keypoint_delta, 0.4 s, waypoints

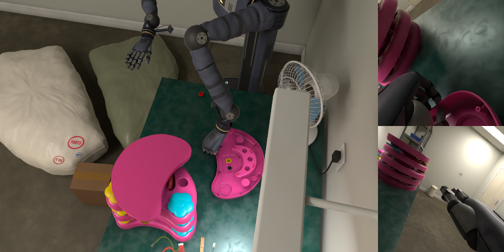R -233 1156 1072, -6 84 -54, -34 -52 -78, 30, tips 55 104 75, 27 143 97, 4 154 102, -18 145 98, -40 122 85. L 72 1287 699, 19 98 -12, 86 -11 51, 0, tips 17 -35 106, 19 -51 107, 6 -45 63, -10 -43 56, -22 -42 51. Camera 1303, -2 84 54, 100 3 0

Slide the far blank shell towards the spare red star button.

R500500500499498496502502503t499500500i500500500m500500501r500500500l500500500 L500500499505500504496501498t500504500i499491500m500501503r500501502l500501502
